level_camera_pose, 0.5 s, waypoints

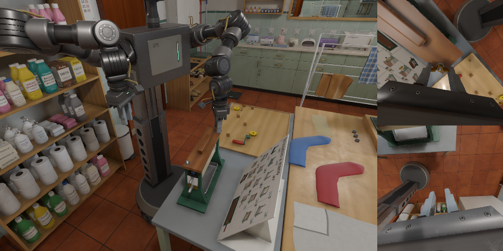R -238 383 630, 0 100 0, -27 0 -96, 24. L 124 529 779, 0 100 0, -6 0 100, 40. Base. Camera 1614, -1 55 83, 100 3 0
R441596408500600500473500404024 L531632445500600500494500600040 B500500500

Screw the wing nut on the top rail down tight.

R441596407500600500473500404024 L531632445500600500493500600054
